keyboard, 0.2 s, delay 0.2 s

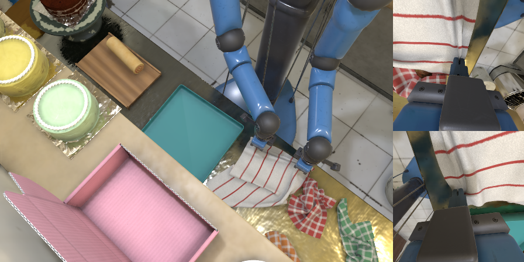R 177 1245 375, 0 100 0, -52 0 -85, 2. L 326 1245 288, 0 100 0, 59 0 80, 2. Base. Camera 2078, -5 94 33, 100 5 0

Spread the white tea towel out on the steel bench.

R> d3 r20 w2 k3 e4 j2 z2 L> a6 r24 s13 k3 e3 j2
